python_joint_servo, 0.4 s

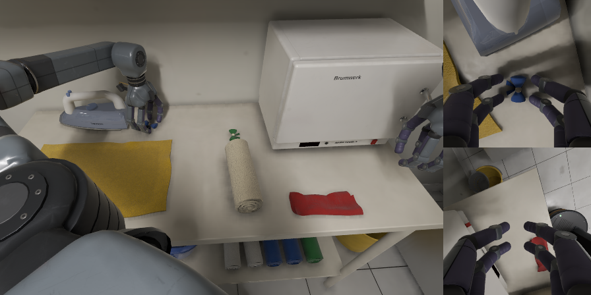R joints 92 25 -90 80 92 -91 -150, 728 -66 155, 0 0 -100, -91 -42 0, 26, tips 22 -22 176, 22 22 176, -22 23 176, -22 -23 176. L joints 95 99 -108 77 -88 77 -3, 432 713 18, -2 1 -100, 94 33 -1, 52, tips 22 35 176, 22 -36 176, -22 -36 176, -22 34 176. Torso joints 664. Head 41 47. Camera 110 52 605, 51 45 -73, 66 -75 0
right.servo_j([1.613, 0.440, -1.569, 1.397, 1.605, -1.593, -2.622])
right.gripper.move(0.026)
right.move_thumb(0.022, -0.022, 0.176)
right.move_index(0.022, 0.022, 0.176)
right.move_middle(-0.022, 0.023, 0.176)
right.move_ring(-0.022, -0.023, 0.176)
left.servo_j([1.652, 1.735, -1.890, 1.342, -1.543, 1.347, -0.057])
left.gripper.move(0.052)
left.move_thumb(0.022, 0.035, 0.176)
left.move_index(0.022, -0.036, 0.176)
left.move_middle(-0.022, -0.036, 0.176)
left.move_ring(-0.022, 0.034, 0.176)
torso.move(0.664)
head.move(0.719, 0.821)

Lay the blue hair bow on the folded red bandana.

right.servo_j([1.613, 0.439, -1.569, 1.395, 1.605, -1.594, -2.622])
right.move_index(0.022, 0.023, 0.176)
left.servo_j([1.650, 1.732, -1.892, 1.339, -1.543, 1.348, -0.057])
left.gripper.move(0.027)
left.move_thumb(0.022, 0.022, 0.176)
left.move_index(0.022, -0.023, 0.176)
left.move_middle(-0.022, -0.024, 0.176)
left.move_ring(-0.022, 0.023, 0.176)
